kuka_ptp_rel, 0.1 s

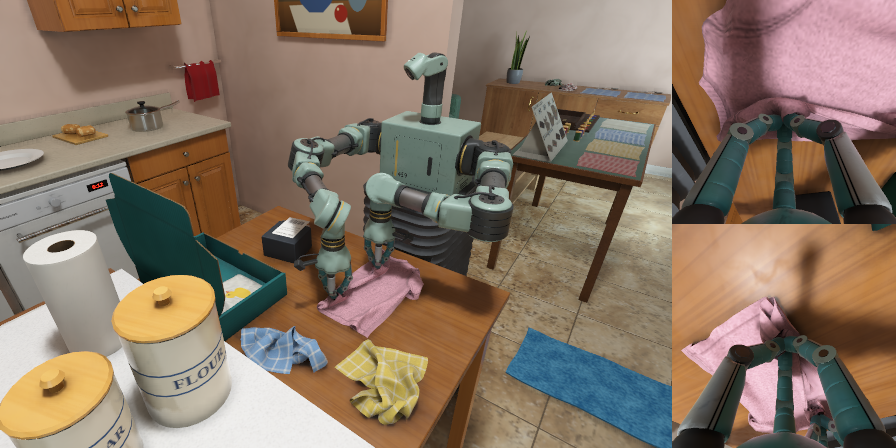R joints 97 2 -105 64 -106 95 2, 572 25 33, 0 0 -100, -87 -50 0, 0, tips 0 -5 146, 6 3 147, -10 7 147. L joints 90 23 -91 119 -125 108 91, 394 51 39, 0 0 -100, 87 49 0, 0, tips 0 8 146, 4 -7 147, -5 -2 146. Torso joints 257. Base. Camera 1210 536 710, -68 -54 -50, -61 79 -1

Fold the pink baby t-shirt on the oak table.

R: GRIP(32.9)
R: SET_thumb({thumb_x 0.0, thumb_y -9.4, thumb_z 1.8})
R: SET_index({index_x 10.8, index_y 6.1, index_z 3.1})
R: SET_middle({middle_x -9.6, middle_y 6.1, middle_z 2.9})
L: GRIP(33.2)
L: SET_thumb({thumb_x 0.0, thumb_y 9.7, thumb_z 1.9})
L: SET_index({index_x 11.0, index_y -5.9, index_z 3.3})
L: SET_middle({middle_x -10.7, middle_y -6.6, middle_z 3.1})
